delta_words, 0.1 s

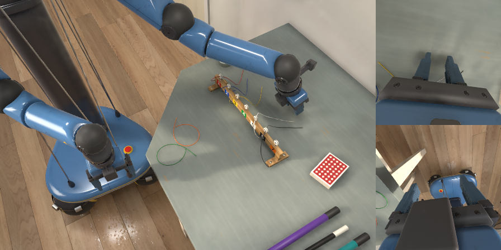R -286 871 419, 0 100 0, -92 0 -40, 94. L 273 850 641, 30 94 16, 47 0 -88, 34. Camera 1676, -7 82 57, 100 8 0

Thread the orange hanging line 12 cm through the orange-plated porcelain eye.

R right 0 L left 2 up 8 tipnear 1 tipright 2 close 21
